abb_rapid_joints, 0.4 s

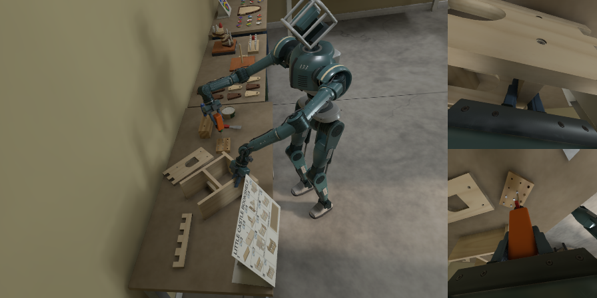R joints 61 25 -42 60 75 -98 -78, 576 -179 211, -8 43 -90, -98 -20 0, 42. L joints 84 23 -120 56 74 -42 -118, 680 241 106, 49 11 -86, -21 98 1, 18. Torso joints 493. Base. Camera 969 1292 1386, -19 -71 -68, -90 40 -17
T_ROB_R: MoveAbsJ [61.4,25.1,-42.3,59.8,75.4,-98.4,-77.9], vmax, fine, tool0;
T_ROB_R: g_MoveTo 41.9;
T_ROB_L: MoveAbsJ [84.2,23.0,-120.1,55.8,73.6,-41.7,-117.6], vmax, fine, tool0;
T_ROB_L: g_MoveTo 17.9;
Set_torso [493.5];
Set_base [0.0,0.0,0.0];

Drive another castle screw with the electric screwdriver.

T_ROB_R: MoveAbsJ [60.9,25.1,-42.3,59.5,75.2,-97.9,-78.4], vmax, fine, tool0;
T_ROB_R: g_MoveTo 32.2;
T_ROB_L: MoveAbsJ [84.3,23.2,-119.9,56.0,73.9,-41.7,-117.9], vmax, fine, tool0;
T_ROB_L: g_MoveTo 0.2;
Set_base [0.1,0.1,0.0];
